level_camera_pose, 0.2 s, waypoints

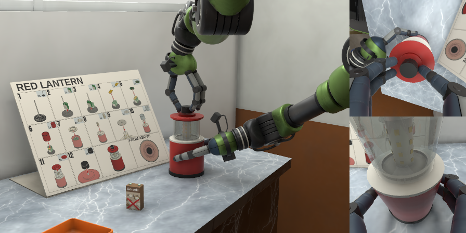R 42 378 1298, -77 38 51, 56 1 83, 88, tips 0 -52 145, 12 53 147, -12 53 147. L 34 245 1302, 15 98 -11, -77 18 61, 36, tips 0 27 145, 12 -26 146, -12 -27 146. Base. Camera 1095, 0 21 98, 100 0 0
R510595574423538551556501583088t500500500i500500500m500500500 L508561575515598489423518561036t500500500i500500500m500500500 B500500500

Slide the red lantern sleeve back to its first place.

R510595574423539551556501583073t500534496i500471498m500471499 L508561576518598500402518501037
